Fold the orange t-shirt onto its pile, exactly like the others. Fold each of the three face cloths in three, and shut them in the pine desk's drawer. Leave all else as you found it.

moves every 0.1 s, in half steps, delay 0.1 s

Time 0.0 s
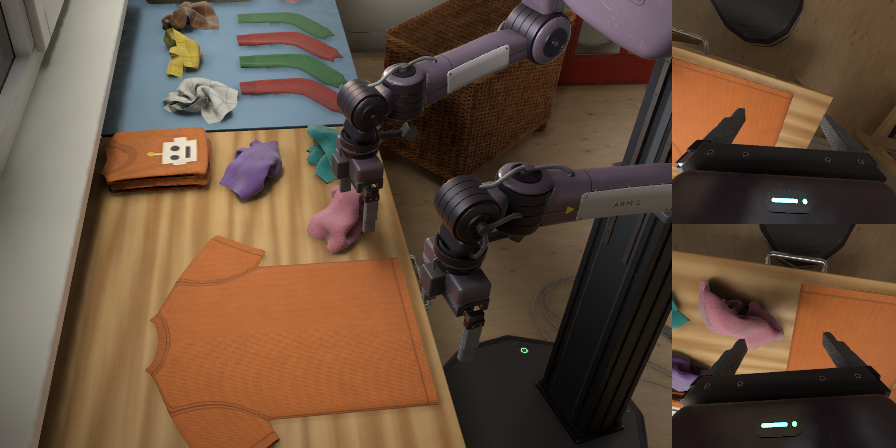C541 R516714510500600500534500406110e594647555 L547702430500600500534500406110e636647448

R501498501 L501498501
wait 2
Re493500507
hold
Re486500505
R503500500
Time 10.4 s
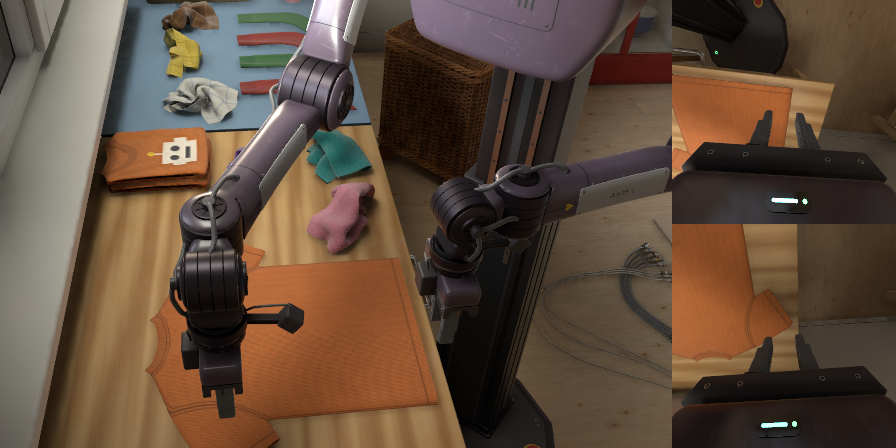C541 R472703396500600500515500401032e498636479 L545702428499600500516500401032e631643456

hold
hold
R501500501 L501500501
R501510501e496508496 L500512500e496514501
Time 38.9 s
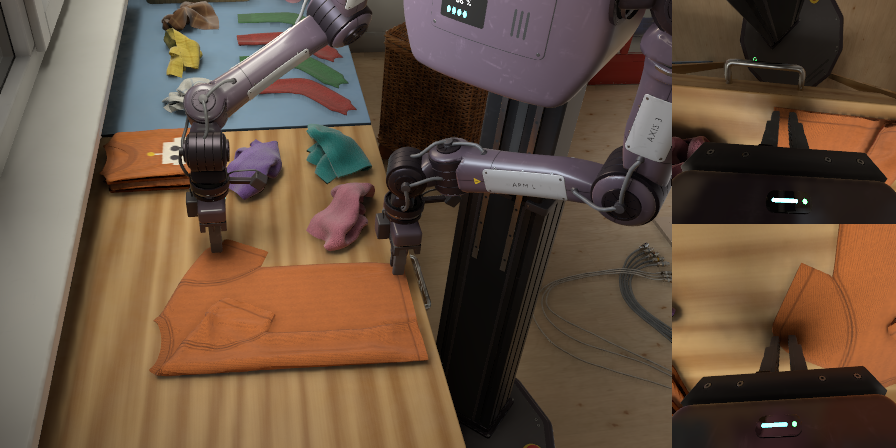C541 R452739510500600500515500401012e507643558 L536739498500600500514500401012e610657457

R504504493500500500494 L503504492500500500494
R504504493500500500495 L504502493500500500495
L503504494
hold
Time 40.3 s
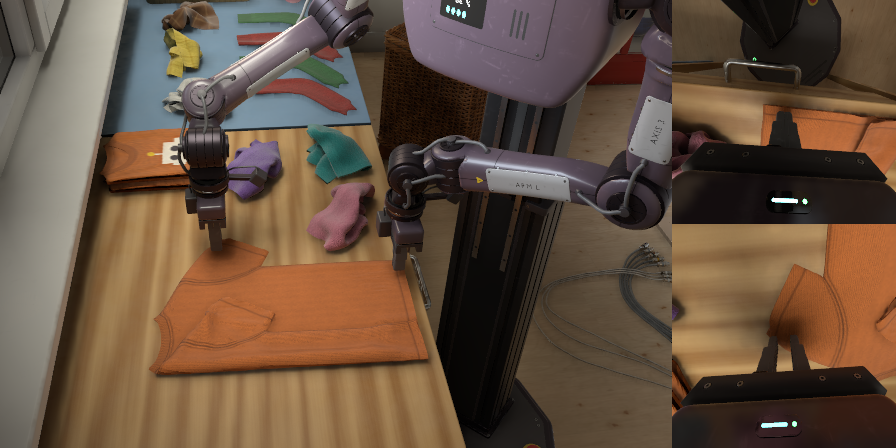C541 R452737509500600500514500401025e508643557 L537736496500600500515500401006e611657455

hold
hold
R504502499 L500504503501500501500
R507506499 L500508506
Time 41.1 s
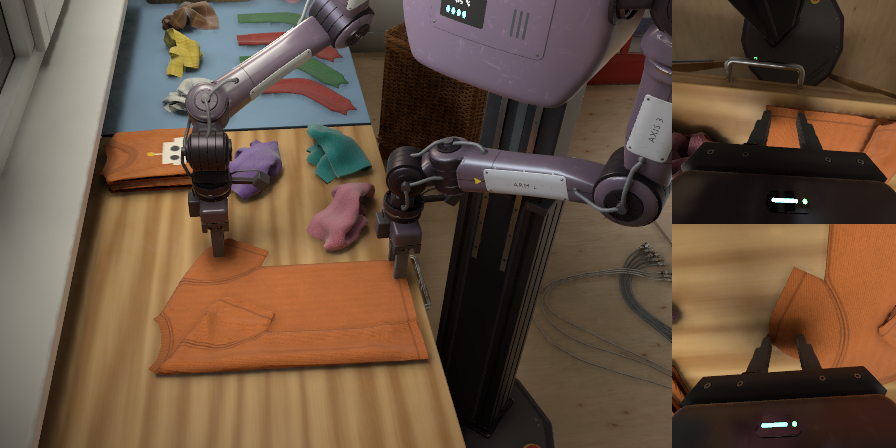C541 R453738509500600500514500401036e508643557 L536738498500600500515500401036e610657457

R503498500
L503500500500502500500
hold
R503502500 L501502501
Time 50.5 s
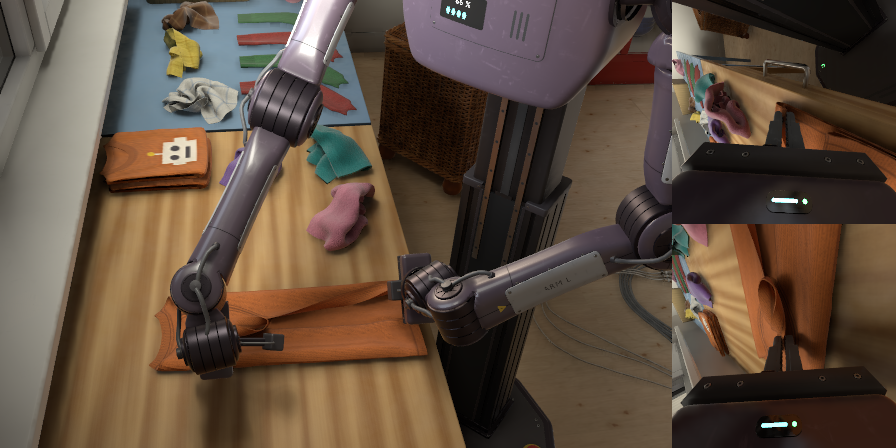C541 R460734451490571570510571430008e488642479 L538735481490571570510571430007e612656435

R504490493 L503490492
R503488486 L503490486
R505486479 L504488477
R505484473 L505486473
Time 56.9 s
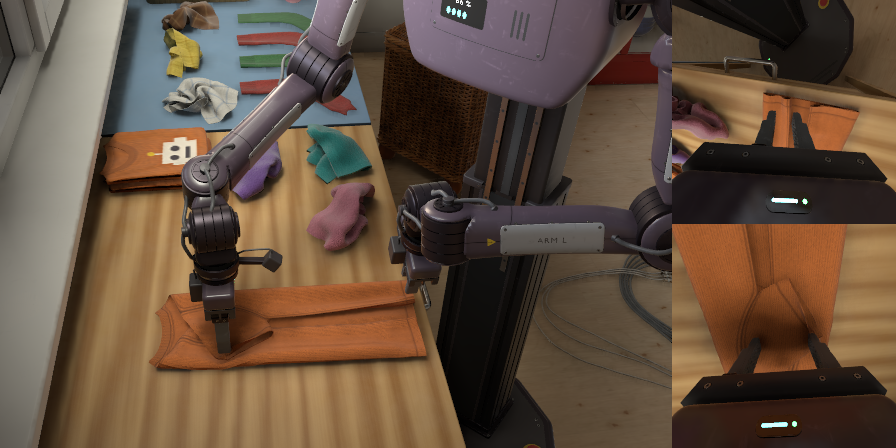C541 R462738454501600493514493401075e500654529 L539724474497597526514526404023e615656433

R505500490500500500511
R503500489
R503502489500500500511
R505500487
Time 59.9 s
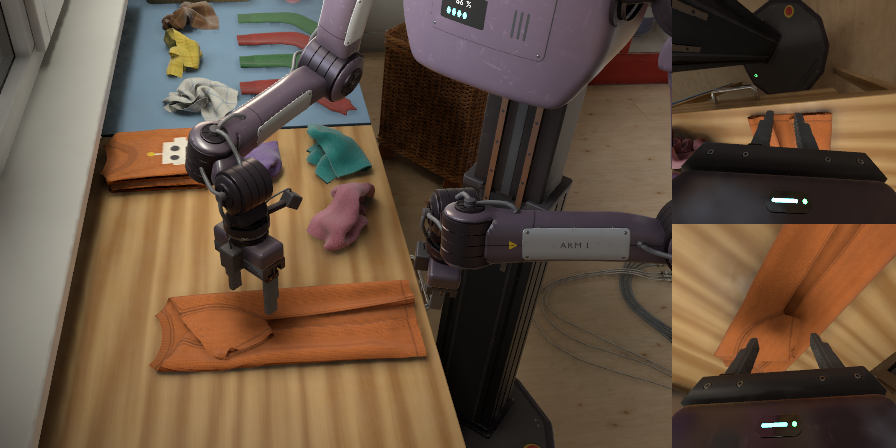C541 R475720459502600495575495435074e503654532 L550724465500598518487518403029e621653426

R537492525500472500500e456476538 L513500491497510500500
R539492524500472500496e465478530 L514498489497510503503
R542492521500472500500e467478526 L514498489497508503500
R542494518500474500497e467478520 L516500491497508500500
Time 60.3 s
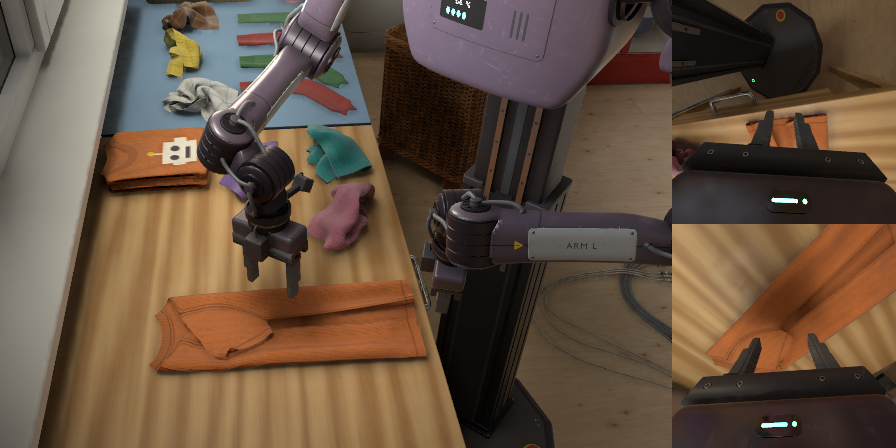C541 R483718464502600495588496452067e494649541 L552723463500599516480516403029e623652424

R539496518501474501500e467478517 L514500492497508500500
R536496515501472501496e467478512 L513498491499508501500
R536496512500472500500e467480506 L513498491499510501500
R536496510500474500500e469484502 L516500491496510501500
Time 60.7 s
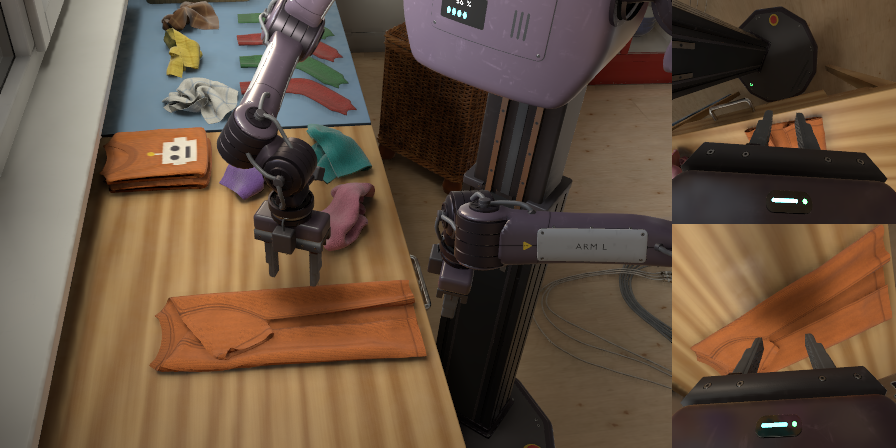C541 R492717468502600496596497472060e486644546 L555723461501599514474514404032e625650421

R535498508500474500500e483492499 L516500491496508501500
R537500507500474500497e496500498 L514498489497508500503
R538500505500474503500 L513498491499510501500
R537498504500476503500 L513500491497510503500
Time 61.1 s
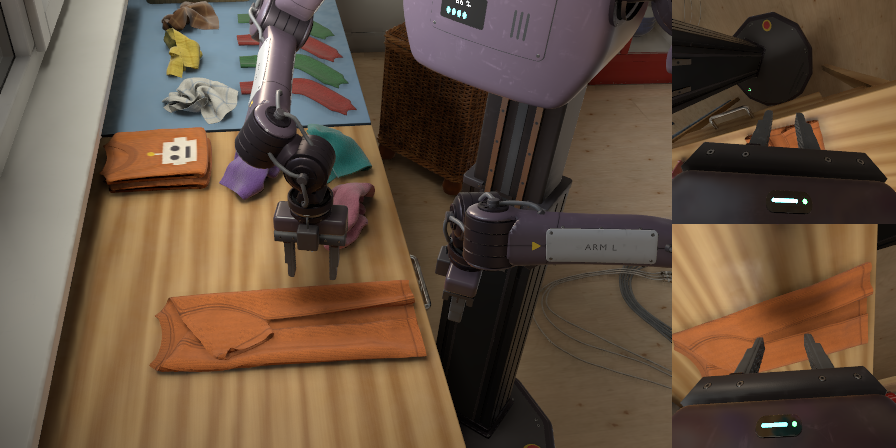C541 R499717470503600497600497492057e482642546 L558723458501599512467511406032e627649419

R537500504500476500500 L514500492496508501500
R537500504500476500496 L514498492497508500500
R537500507501476501500 L514498492497508500500
R538502505501476501500 L514500489497510500500
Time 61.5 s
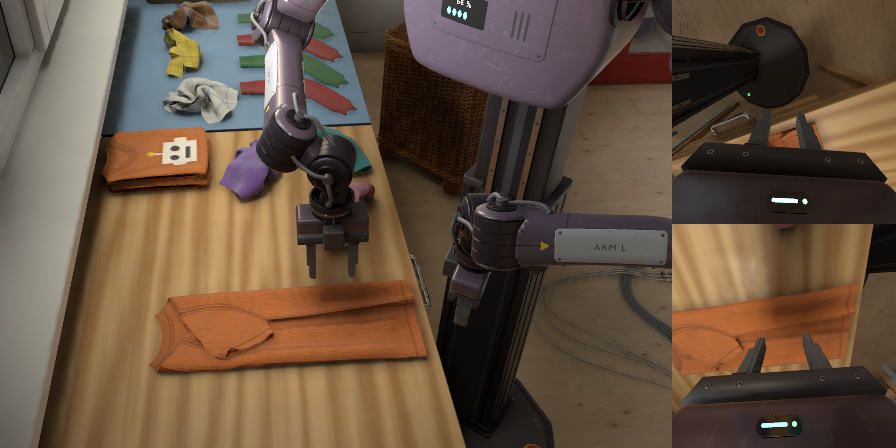C541 R507717471502600497599498510053e483642545 L560723456501600509461509409035e629647417

R538502505499474501500 L513500491499510501500
R539502504499474501496 L513498491497508503500
R539504504500476500500 L514498492496508501500
R540504501500476500500 L514500492497508500503
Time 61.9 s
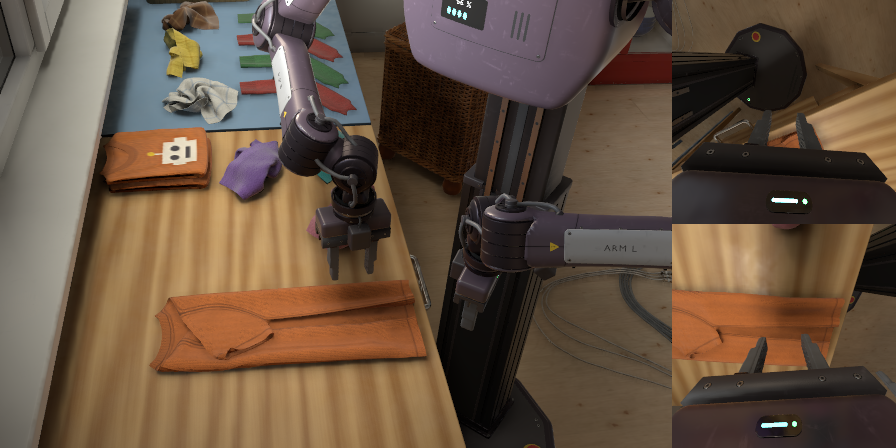C541 R515717472502600498596499530049e484643544 L563723454501600507454507411035e631645414

R538504503501476501500 L513500491497510500500
R541504503501476501497 L513498491496510501500
R541506503499476501500 L513498491497508503500
R541506500499476501500 L514500492499508501500
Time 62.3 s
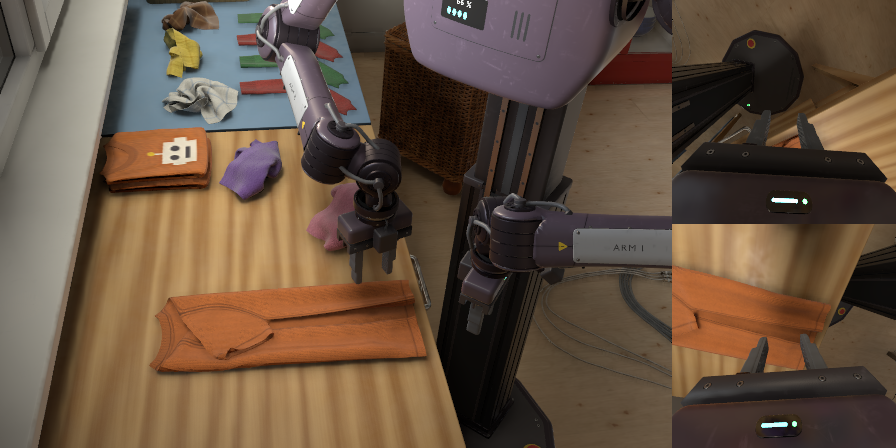C541 R525718472501600499587499549046e485646540 L566723452501600504447504415038e634642411

R541506500500474500500 L513498491497508500500
R542506499500474500496 L513498491496508501500
R542508499501476501500 L513500491496510501500
R542510499501476501500 L514500492497510500503
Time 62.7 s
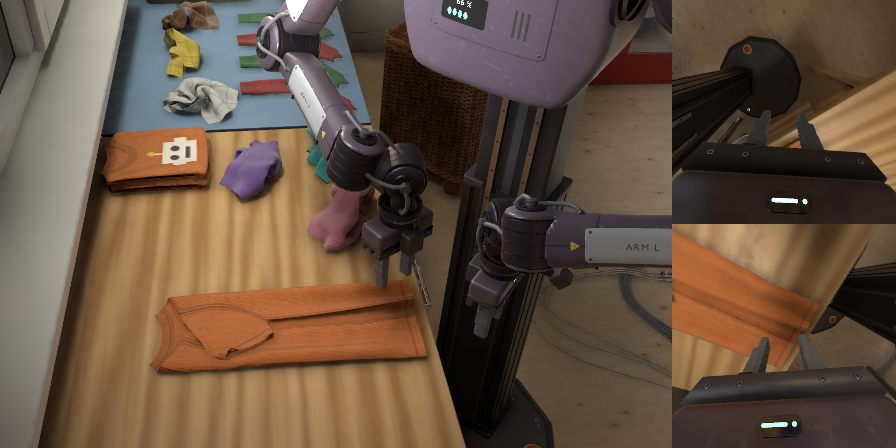C541 R534720471501600499576500565042e487648535 L569723449500600502442502419038e636640409

R545510499500476500500 L514498492499508501500
R541510497499478501500 L512498492499508501500
R526506498499486501500 L507498496
R507502502500494500497 L503500500500502500503
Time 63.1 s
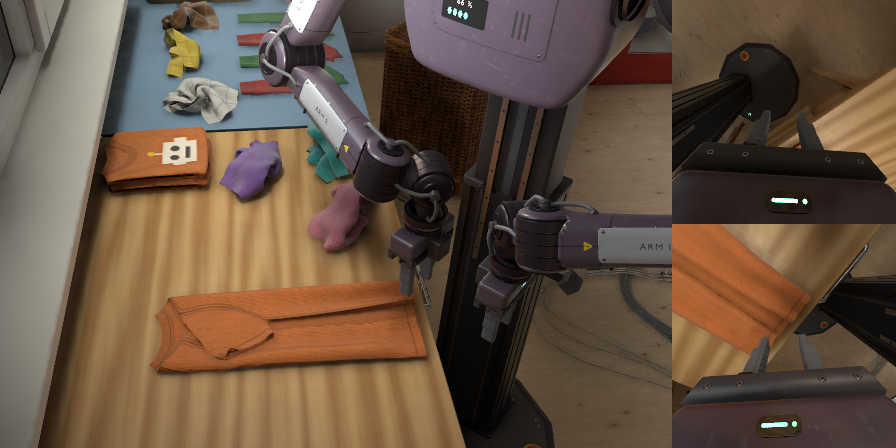C541 R542722471500600499565501576042e487650529 L571722447500600501437501422038e638637407

R500500503500500497497
R500498503499502499497 L500500503
hold
R501500501500500500500
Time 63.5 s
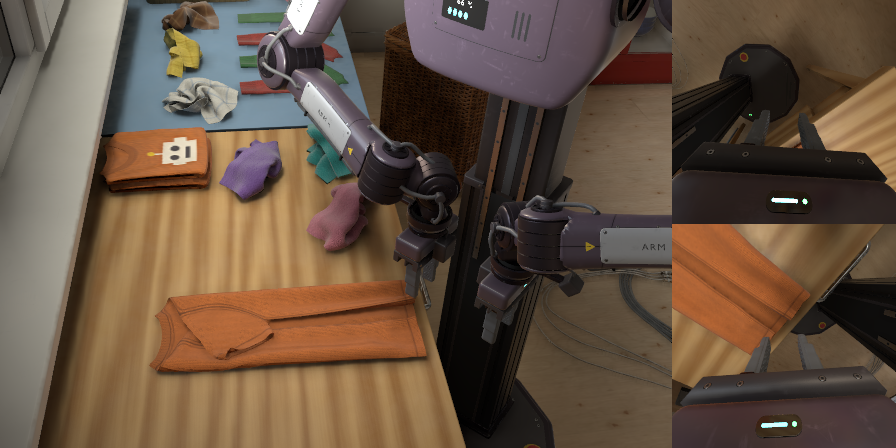C541 R543723471500600499564501577039e487650528 L572723447500600501437501423041e638637406

hold
hold
hold
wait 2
R500500503 L500500506
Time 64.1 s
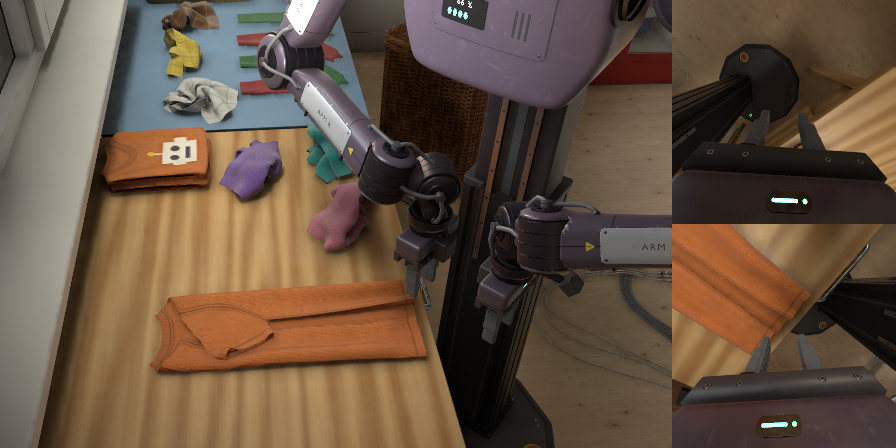C541 R543723471500600499564500577039e487650528 L572723447500600501437501423041e638637406

hold
hold
hold
B500500497
B501501490
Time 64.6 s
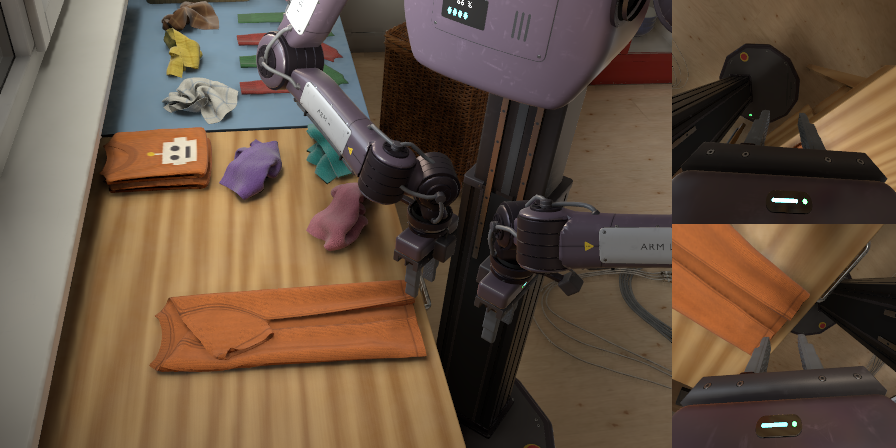C541 R543723471500600499564500577039e487650528 L572723448500600501437501423041e638637407

B501502478
R499500501 B502503467
B502504456
B503505447
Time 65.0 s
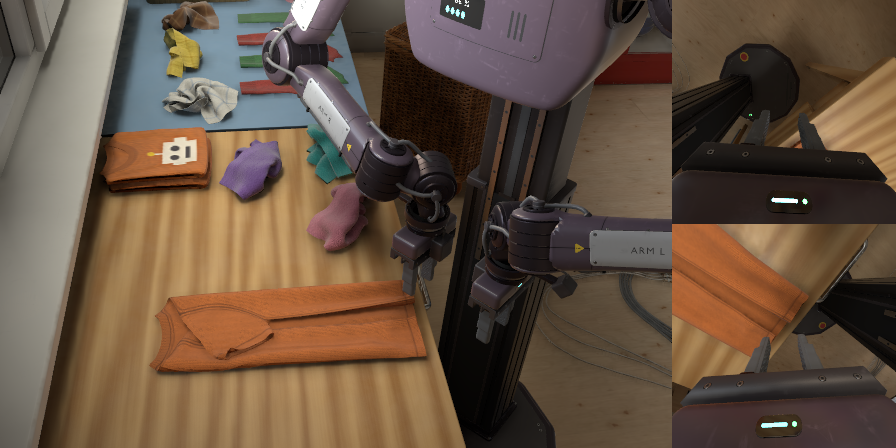C541 R542723472500600499568500573039e489650533 L569723447500600501432501427041e633637402

B504506439
B504507433
B504507428
B505507425
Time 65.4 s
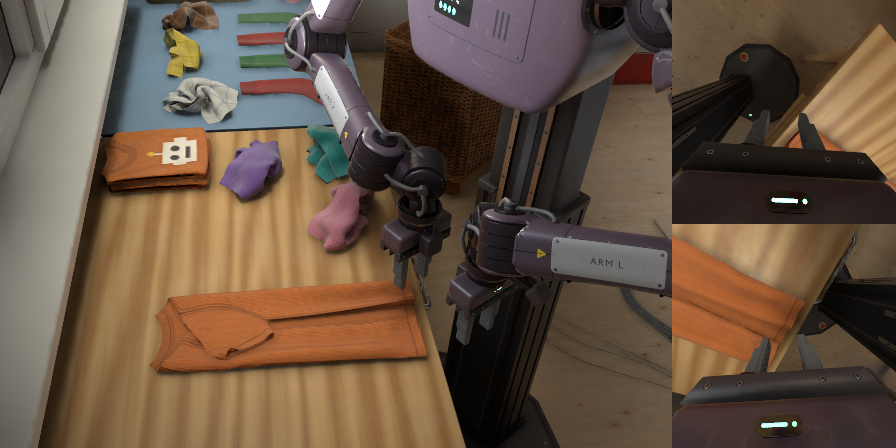C541 R539723475500600499580500559039e498650544 L561723445500600501420501440041e616637390

B505507423
B505507423
L501498501499500501500 B504506426
B504506429
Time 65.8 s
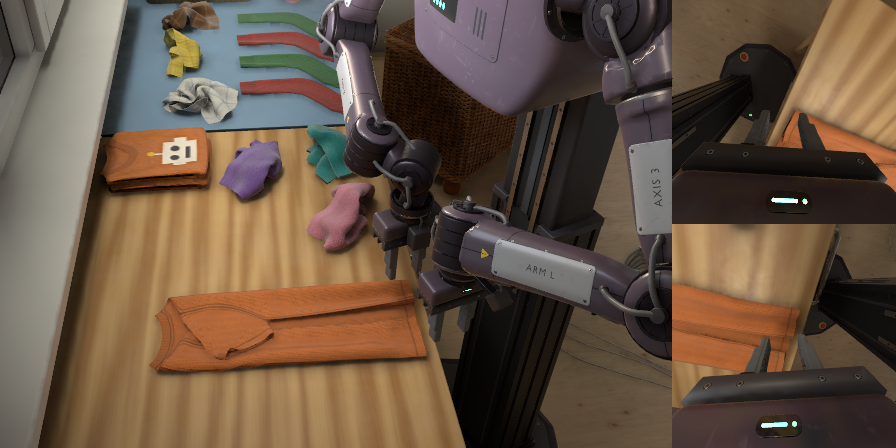C541 R536723480500600499593500536039e517650559 L550723446500600501407501463041e585637377

L501500501 B504506435
B504506442
B503505450
B502504459
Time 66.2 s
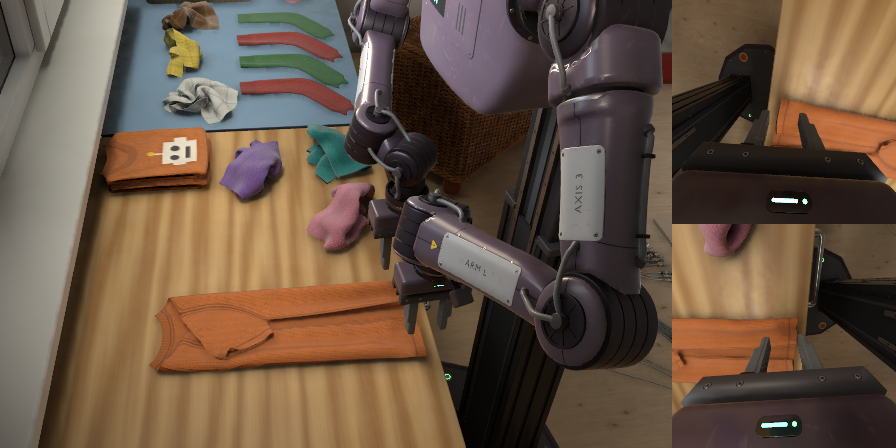C541 R535723484500600499598500518039e530650565 L542723448500600500402500482041e564637374

B502503470
B501501482
B500500493
hold
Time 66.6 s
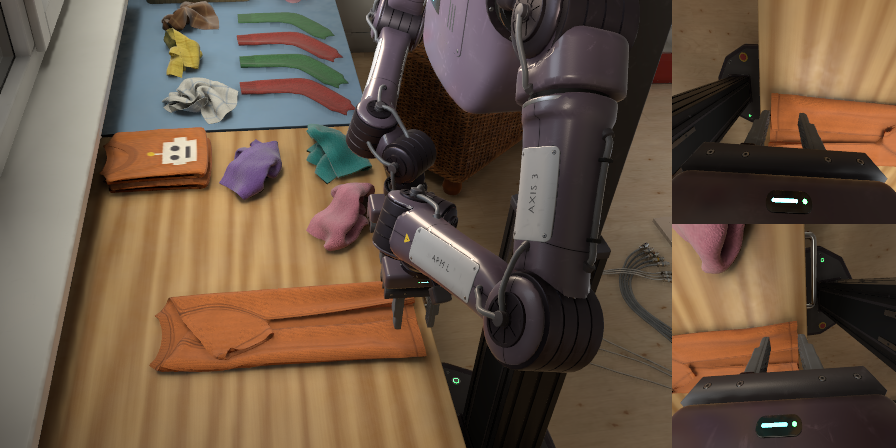C541 R534723486500600499599500510039e535650567 L538723449500600501401500489041e557637374

hold
hold
hold
R501508499 L500508500
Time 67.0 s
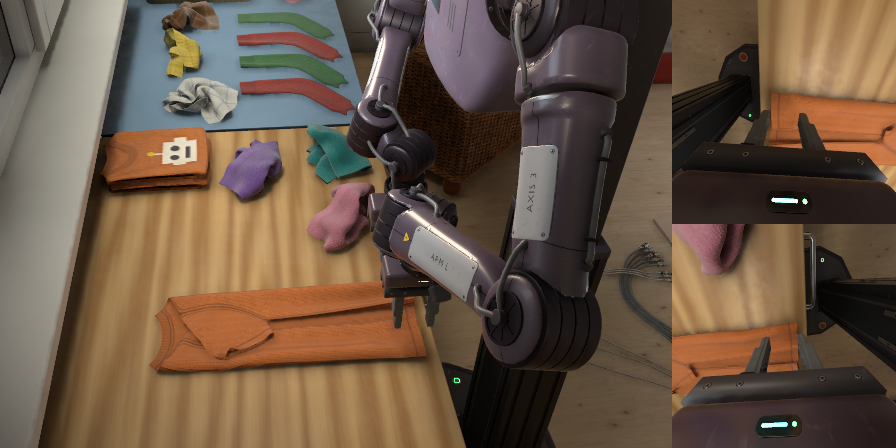C541 R534723486500600499599501510039e535650567 L539723450500600501401500490041e557637374

R501518499500500500503 L500518500
R500524500 L501524499
R500528497500498500500 L501526499
R500532497 L500530497
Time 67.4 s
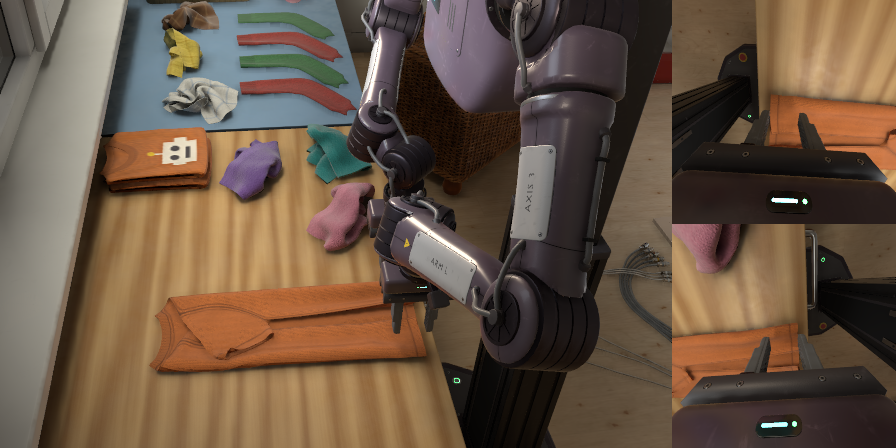C541 R534726486500600499599500510039e531649567 L539726449500600501401500490041e556637374

R502532496 L500532497500498500503
R502530496 L500532497
R500528497500498500500 L500530497
R500526497 L501524499
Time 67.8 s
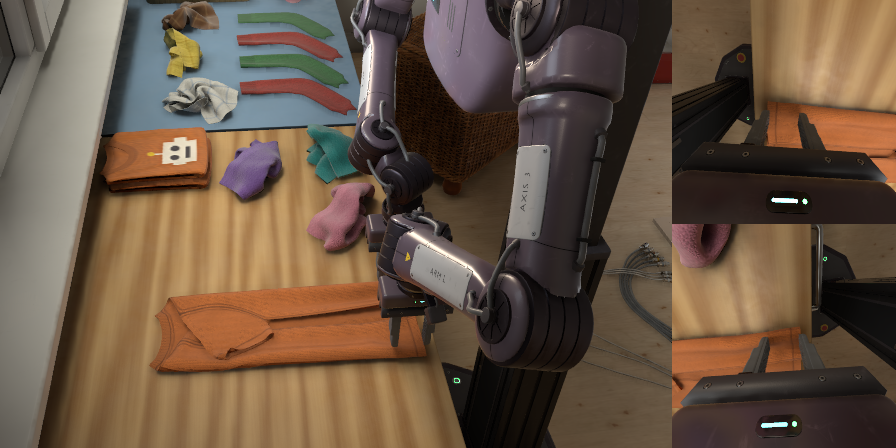C541 R534733485500600500599500511042e526649565 L538733449500600500401500489041e555637375

R500520497500498500503 L500518500
R501510499500500500503 L500510500
R501502501500500500503
L501500501
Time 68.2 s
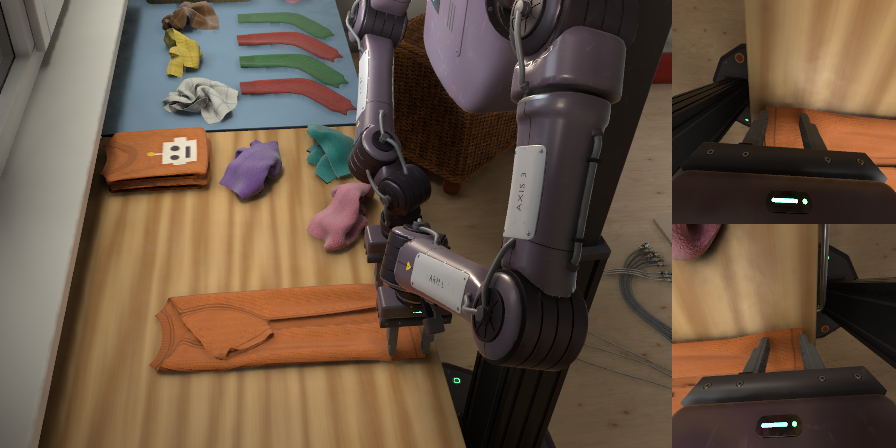C541 R534738484500600500599500512044e524649563 L538738448500600500401500489044e554638375

R501500501500500500497
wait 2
R501500501500500500496
R501502501500500500509
R501504501 L501502501
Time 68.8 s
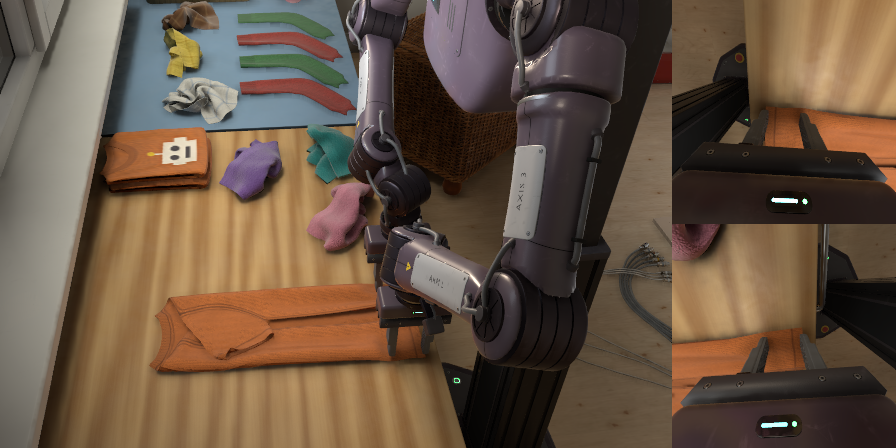C541 R534738484500600500599500512045e524649563 L538738448500600500401500489044e554638375

R503504500
R503504500 L501502501
R501504501
L501502499
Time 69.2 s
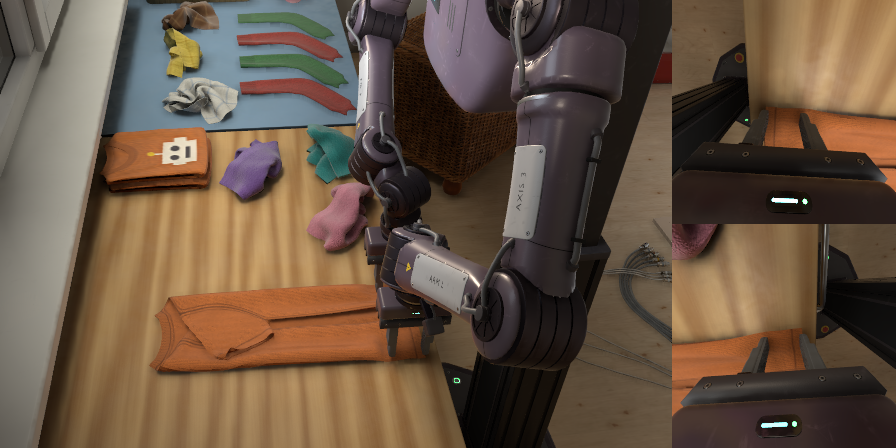C541 R534739484500600500599500512044e524649563 L538738448500600500401500489044e554638375

hold
R501504501 L501502501
L501502501
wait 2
R501504501500500500495 L501502501499500501495
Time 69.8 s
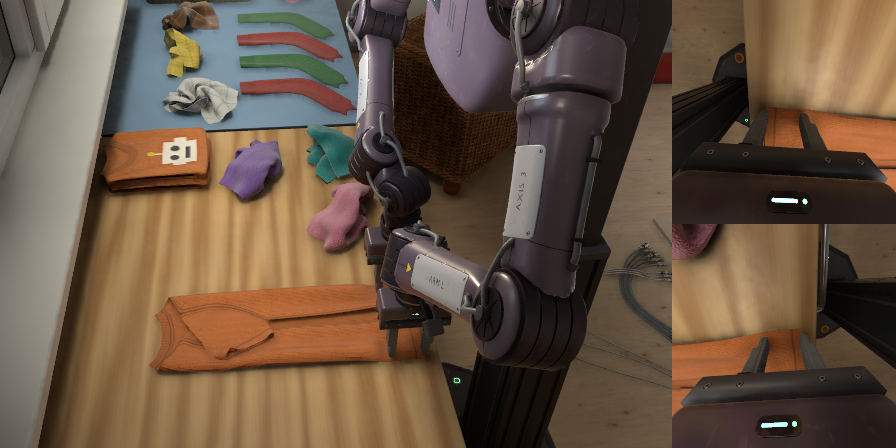C541 R534739484500600500599500512044e524649563 L538739448500600500401500489044e554638375

L500502500
R499504501500500500490 L499502499500500500490
R496504501 L497502500
R496504501500500500490 L496502498500500500490
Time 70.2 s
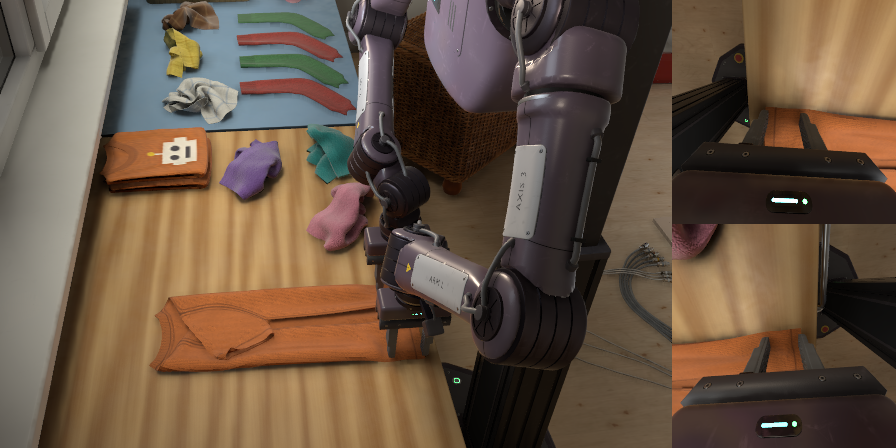C541 R534739484500600500599500512034e524649563 L538739448500600500401500489040e554638376

R496504501 L496502498500500500496
R496504501501500501495 L494502500500500500490
R496504501 L494502500499500501490
R496504501500502500495 L497504500499500501490
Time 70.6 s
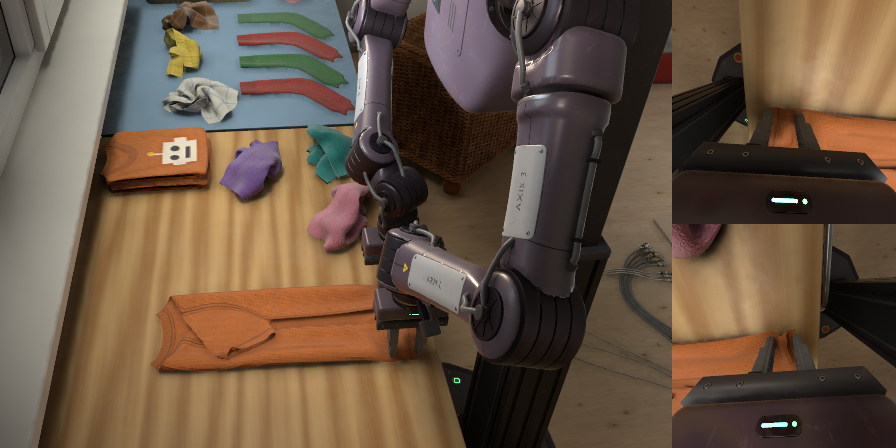C541 R533739484500600500599500512026e524649563 L536739448500600500401500489025e554638376

R496504501 L499504499
R497504503500500500495 L499502499500500500494
R496504501 L497504500
R496506501501500501495 L497504500500500500495
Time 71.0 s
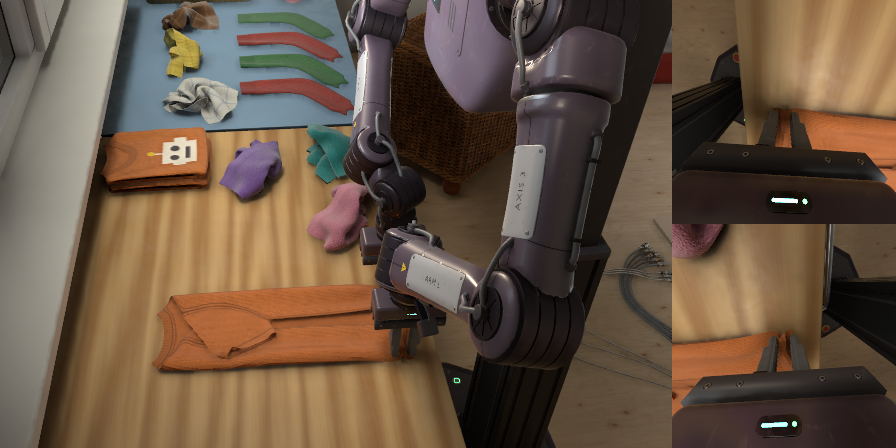C541 R532739484501600500599500512017e524649563 L536739448500600500401500489017e554638376

R494506503 L496502498
R494504503500500500493 L497504497499500501494
R493504501500500500493 L494504497499498501494
R494504503 L494504497
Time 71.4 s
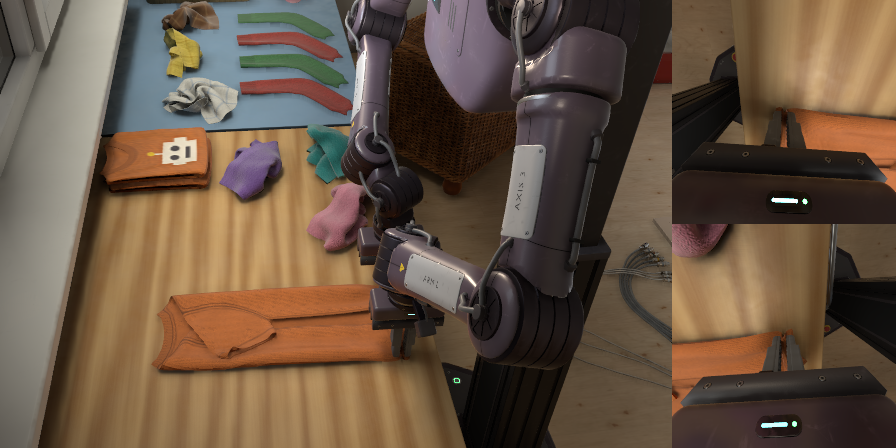C541 R531739484500600500599500512007e524649562 L535739448500600500401500489007e553638376

R494506503 L496504498499500499500
R497506503
R497504503501502501500
hold
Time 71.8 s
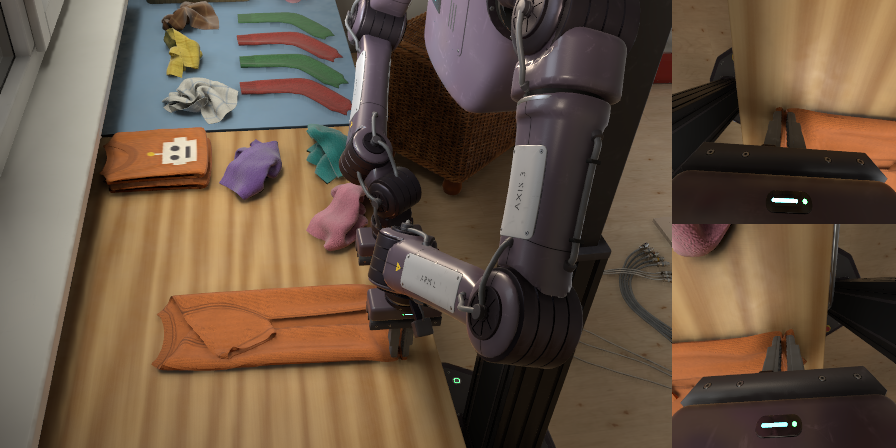C541 R530739484500600500599500512007e524649562 L534739448501600500401501489007e553639377

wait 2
Re518504505
Re544508511
Re555508514
Re555506512
